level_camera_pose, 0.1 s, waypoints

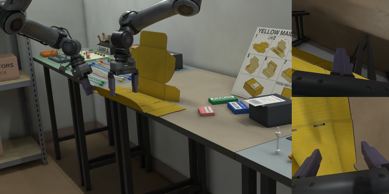R -120 444 1693, -5 100 -3, -83 -6 -55, 94. L -281 475 1837, 29 94 -17, -53 30 80, 0. Base. Camera 1327, -2 27 96, 100 7 0
R470611673495600497417494445094 L430619709529594483447530580000 B500500500

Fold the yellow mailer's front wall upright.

R469620673495600497416494445094 L430619709529594483448530579000
